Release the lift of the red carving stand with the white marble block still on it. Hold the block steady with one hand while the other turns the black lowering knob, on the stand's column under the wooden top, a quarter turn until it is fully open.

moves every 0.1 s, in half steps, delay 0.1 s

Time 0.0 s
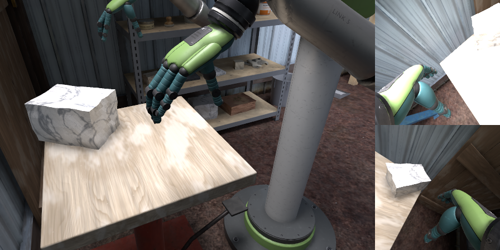C532 R445550468499600500405499468096t515488623i521606624m504606625r487607622l472604602e524549519 L498553351500600500595500531096t515512623i521394624m504394625r487393622l472396602e596545347

hold
L512504502497502497500
L529512501492504493500
L552522503485508489500
L570530504480512485500
L582536506477514482500
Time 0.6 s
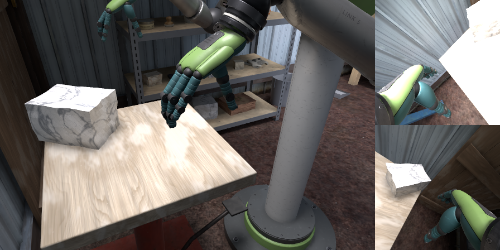C532 R445550468499600500405499468096t515488623i521606624m504606625r487607622l472604602e524549519 L506556351506599492596497527096t515512623i521394624m504394625r487393622l472396602e601544345

L589540506475518479500
L590540507475520479500
L589542506475518479500
L584542507478520478500
L583544509478522478500
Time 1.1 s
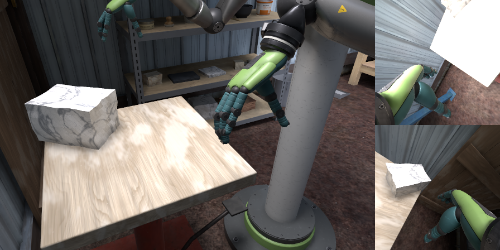C532 R445550468499600500405499468096t515488623i521606624m504606625r487607622l472604602e524549519 L531567352520592466598483514096t515512623i521394624m504394625r487393622l472396602e620539340

L579544510478522478500
L577546511478522478500
L570544511477522480500
L566544511479524480500
L561546512480524478500
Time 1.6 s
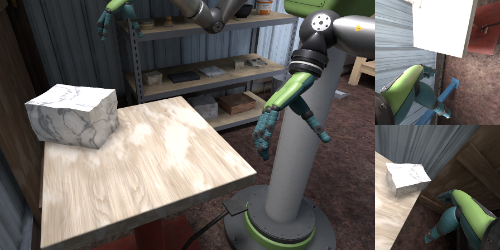C532 R445550468499600500405499468096t515488623i521606624m504606625r487607622l472604602e524549519 L553579353528576441593464498096t515512623i521394624m504394625r487393622l472396602e635529336

L559548513480526478500
L552548513481526481500
L548548514483526482500
L544550515483526482500
L539552517483528482500
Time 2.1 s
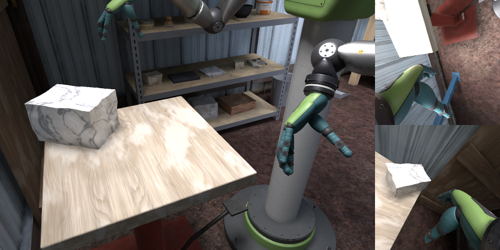C532 R445550468499600500405499468096t515488623i521606624m504606625r487607622l472604602e524549519 L567592356523558422583446484096t515512623i521394624m504394625r487393622l472396602e639529338

L534552518483528482500
L528552518483528482500
L523552518485528482500
L519552519484530484500
L512552521484532484500
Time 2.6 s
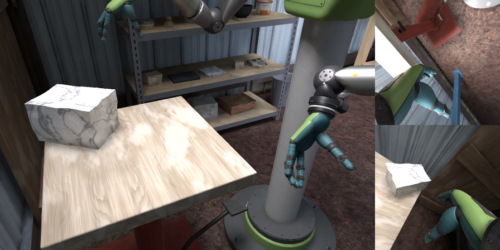C532 R445550468499600500405499468096t515488623i521606624m504606625r487607622l472604602e524549519 L573604361511543410568431475096t515512623i521394624m504394625r487393622l472396602e641535342

L507554523484532484500
R497504497499498502500 L501552523485530487500
R491508491496494505500 L496554524485530487500
R485514482494488506500 L491554527485532487500e480530521
R480520477491484509500 L487552527485534487500
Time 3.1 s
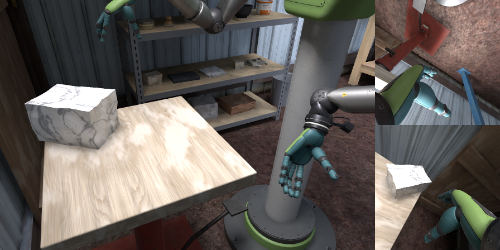C532 R443551467497600498406497465096t515488623i521606624m504606625r487607622l472604602e524550519 L572618367489528405549418470096t515512623i521394624m504394625r487393622l472396602e639543349

R479524474487482513500 L480552527487534487500
R478524472485482514500 L476550528487532489500
R478524472487480513500 L471550530486532491500
R480522470487478515500 L466550533486534491500
R482520471487480515500 L464546532486534491500
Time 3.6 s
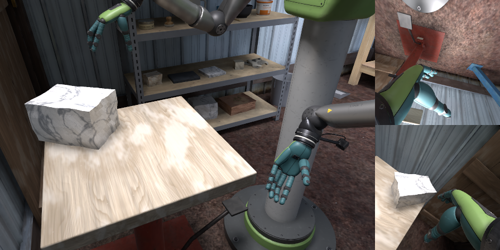C532 R436558458486598485416480449096t515488623i521606624m504606625r487607622l472604602e527552520 L563633376459516410529409470096t515512623i521394624m504394625r487393622l472396602e631554358

R484522472485480514500 L459544535486534491500
R486522472485478514500 L454544535486534491500
R488520473487478515500 L449542538485534493500
R490518473487480513500 L447538537485532495500
R494518475487480513500 L445536539485534495500
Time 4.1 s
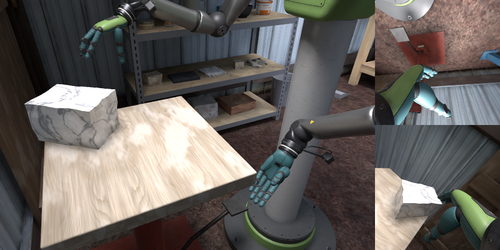C532 R432563450478593469432463437096t515488623i521606624m504606625r487607622l472604602e528553520 L549644387434507426514403478096t515512623i521394624m504394625r487393622l472396602e621561367

R495518477487480515500 L441532539485534495500
R497518478485478514500 L435530542484534497500
R497518478485478514500 L432528545484534499500e442516535
R499516478487480513500 L431524542484534499500
R503516480487480513500 L427520541484532499500
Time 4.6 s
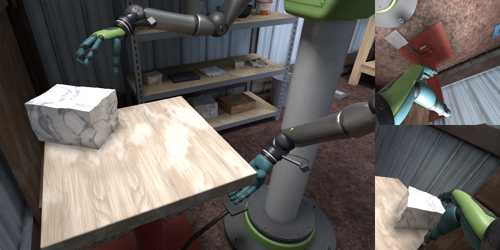C532 R431567444475586455448449431096t515488623i521606624m504606625r487607622l472604602e528553520 L533650399415499447507401490096t515512623i521394624m504394625r487393622l472396602e610566375

R504516482487478515500 L426518545484532499500
R505514485487480515500 L423514546483534501500
R504512487488484511500 L422510544482532503500
R505510491491486509500 L427506541482530503500
R504508495494490506500 L432504539484526503500
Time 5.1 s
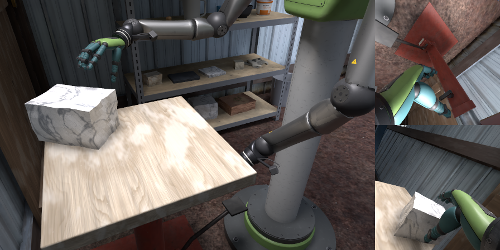C532 R432571439474576440469435431096t515488623i521606624m504606625r487607622l472604602e527553516 L509654413403490478508401508096t515512623i521394624m504394625r487393622l472396602e592568389

R503504497497494503500 L444502528487520502500
L460500520491514501500
L477500511494510500500
L492500506
L500500500500500500500
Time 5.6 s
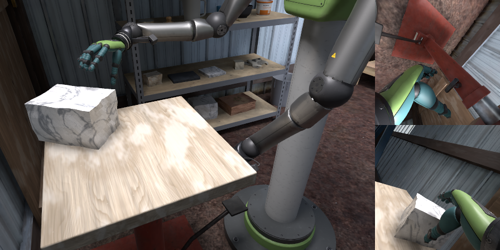C532 R433572438475575438471434431096t515488623i521606624m504606625r487607622l472604602e527552515 L500653419401487491511402515096t515512623i521394624m504394625r487393622l472396602e585567396

hold
L500500500
R498506493 L496496501
R497512484499498502500 L487492502499498502500
R496520475t500506501i500494501m500494500r500494500l500496502 L478488501499496502500
R493526470t500511501i500489501m500488500r500488500l500491504 L473486504499496504500
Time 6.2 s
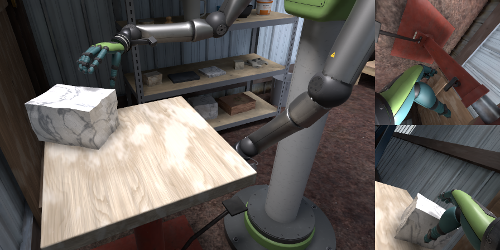C532 R432573436475574438473433431096t515488623i521606624m504606625r487607622l472604602e526552513 L498652419401487490512402515096t515512623i521394624m504394625r487393622l472396602e585567396

R492532466498500499500t500511501i500488501m500488500r500488500 L471484505501496504500
R491532465497498501500t500512500i500488500m500488500r500488500 L471482505501494504500
R491530470t500512500i500489500m500488500r500488500l501495503 L470482503499494504500
R491524476t500512500i500489500m500488500r500488500l501490503 L469484504499496502500
R495518484t500513500i500489500m500488500r500488500l501486503 L468488502499498502500
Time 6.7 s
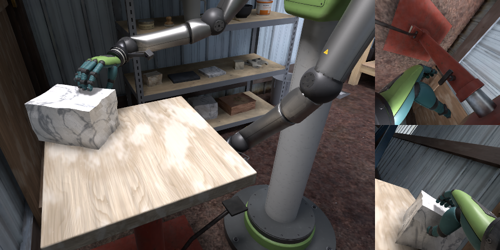C532 R430581427475573437474432431065t515506624i521586626m504587625r488587622l472594607e523547504 L490648420402483486515402516096t515512623i521394624m504394625r487393622l472396602e581566400

R497512489t500511500i500488500m500488500r500488500l500484501 L467490497499498502500
R498510493t500502500i500501500m499500500r500496500l500494500 L470492496
Rt500506500i500501500m500500499 L475496494
Rt500508500i500501500 L482498498
Rt500509500m500499500 L487498500
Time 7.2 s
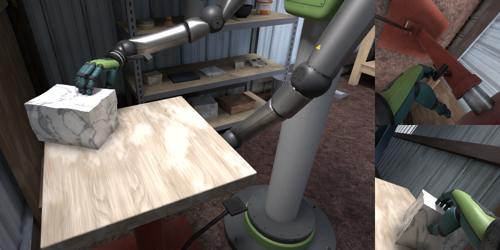C532 R429583426475573437474432432059t516509624i521582626m504583625r488579622l473580609e521545501 L483645420403482485515402516096t515512623i521394624m504394625r487393622l472396602e575564404

Ri500498500 L492500497
Rt499507500
hold
hold
L500500500503500503500
L500498500507498504500i500502501
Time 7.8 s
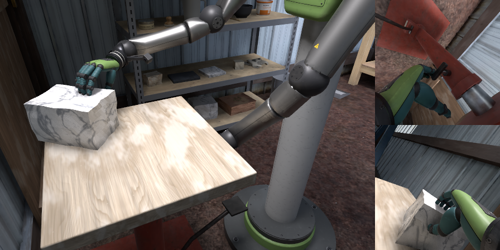C532 R429583426475573437474432432058t515510624i521583626m504584625r487579622l473580609e521545501 L482645419403482485515402516096t515512623i521393624m504394625r487393622l472396602e575564405

L501496498512498508500
L503492497516496514500
L503488497523496518500
L503484497527494520500
L504480495529494520500i499507503
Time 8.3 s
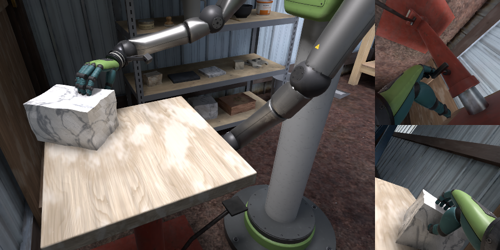C532 R429583425475573437474432432058t515510625i521583626m504584625r487579622l473580609e521545501 L483643418406474478527404501096t515512623i522389622m504393625r487393622l472396602e576564403

L504478493530494518500i498510504
L505480491530494516500i497514505
L506484487532492517500i496517506
Ri500496500m501496500 L506488483533492515500i497518507
L504492480531494515500i497519507
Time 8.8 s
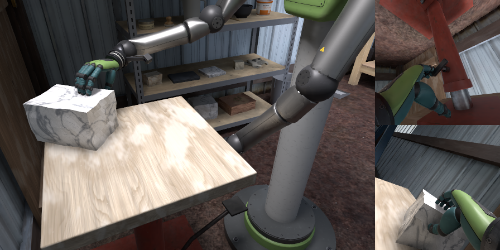C532 R429583425475573437474432432058t515511625i521583626m504584625r487580622l473580609e521545500 L485639416412467465541412478096t515512623i523386621m504393625r487393622l472396602e578565399

L506494477532494513500i497521507
L506494475532494511500i498519506
L507496473532496511500i499517505
L508500469533496509500
L509502467533498509500i501513503
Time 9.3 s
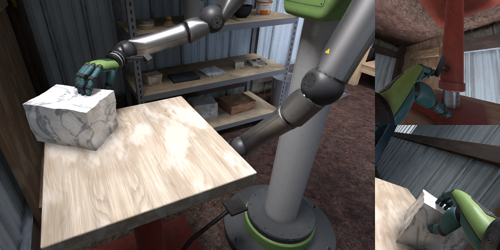C532 R429583425475573437474432432057t515511625i521583626m504584626r487580622l473580609e521544500 L487638411417471452553430451096t515512623i518397625m504393625r487393622l472396602e580564393

L508504465534498507500i502510503
L508506465532500506500
L509510461530500506500i503506502
L509510461526500504500i503507502
L508510463518500502500i503508502
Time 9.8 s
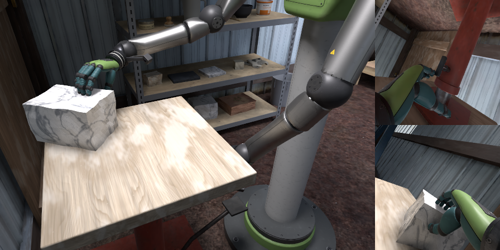C532 R429583425475573437474432432057t515512625i521583626m504584626r487580622l473580609e521544500 L488639407418481446555452432096t515512623i518397625m504393625r487393622l472396602e580564389

L506510468508500501500i504510503
hold
Li505513504
Li505514505
Rt499503500i500497500m500497500 L504508480
Rt500501500i500499500m500499500r500499500 L503508484i505515505
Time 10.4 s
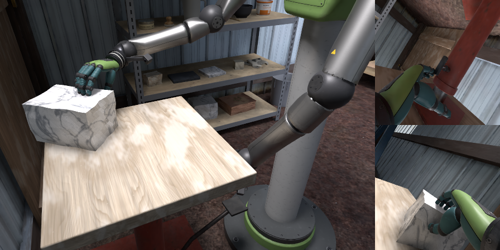C532 R429583425475573436474432432057t515512625i521583626m504584626r487580622l473580609e521544500 L489640405417485446555462426096t515512623i519391623m504393625r487393622l472396602e580564388

Rt500499500i500501500m500501500r500501500 L499508489i505516505
R503504503t500498500i500501500m500502500r500502500l500502500 L501508492i505515505
R503500505t500497500i500502500m500502500r500502500l500503500 L503506497
R503494509t500497500i500502500m500503500r500503500l500504500 L511506504e500500500
R506486515t500493500i500506500m500505500r500507500l500507500 L523506512
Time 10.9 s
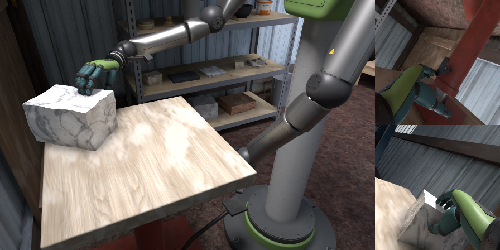C532 R429583426475573437474432432060t515510625i521585626m504586626r487582622l473582609e521545501 L488640407417485446555461426096t515512623i523398626m504393625r487393622l472396602e580564389

R509476522t500489500i500511500m500510500r500514500l500513497 L549508525i501506501
R510468527t500484500i500515500m500514500r500518500l500515495 L567510533i501501500
R511464531i500508500 L571508534i501496499
R515462532i500505499m500506499l500507497 L564504536i498487497
R514460534 L550500527i497486496
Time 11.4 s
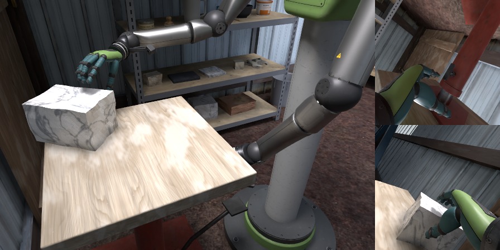C532 R432575433475574437473432431093t514493625i521599626m504601626r487601622l472599605e526551510 L502641415418485445556459428096t515512623i525407628m504393625r487393622l472396602e588566387

R514460534 L538496519
R513464532e507506549 L530496512
R511466529 L528496511
R510472527 L522496510
R508476520 L516498508
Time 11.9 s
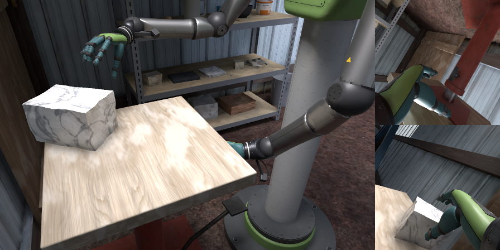C532 R435566441475574437474432431093t515492624i521597627m504602625r487602622l472602604e528553520 L511640419418485445556459428096t515512623i521398625m504393625r487393622l472396602e592567386

R504484514 L511498506
R503490509 L507498504500502500500
hold
hold
hold
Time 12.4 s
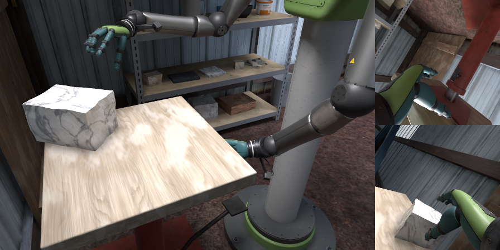C532 R437562444475574437474432431093t515492624i521597627m504602625r487602622l472602604e529553523 L514640420418485445555459428096t515512623i521398625m504393625r487393622l472396602e594567385

hold
hold
hold
hold
hold
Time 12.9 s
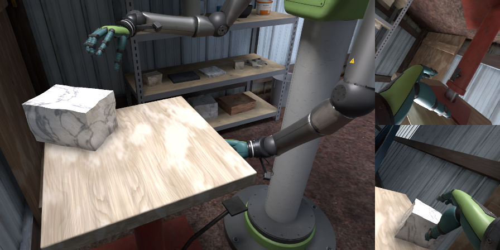C532 R437562444475573437474432431093t515492624i521597627m504602625r487602622l472602604e529553523 L514640420418485445555459428096t515512623i521398625m504393625r487393622l472396602e594567385

hold
hold
hold
hold
hold
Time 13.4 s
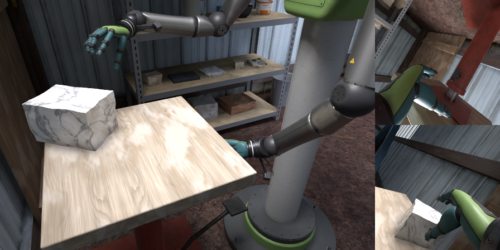C532 R437562444475573437474432431093t515492624i521597627m504602625r487602622l472602604e529553523 L514640420418485445555459428096t515512623i521398625m504393625r487393622l472396602e594567385

done
